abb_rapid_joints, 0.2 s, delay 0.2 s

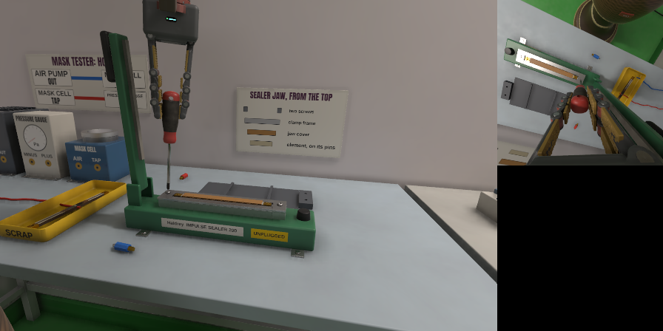R joints 24 1 29 97 6 53 -39, 504 -182 252, 2 7 -100, -20 98 7, 31. Torso joints 268. Base. Camera -34 -313 296, 96 -4 -29, -4 -100 3
MoveAbsJ [23.7,0.8,28.9,97.4,5.7,53.3,-38.8], vmax, fine, tool0;
g_MoveTo 31.0;
Set_torso [268.5];
Set_base [0.0,0.0,0.0];

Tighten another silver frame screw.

MoveAbsJ [23.2,0.1,29.7,97.2,5.3,53.3,-95.6], vmax, fine, tool0;
g_MoveTo 0.0;
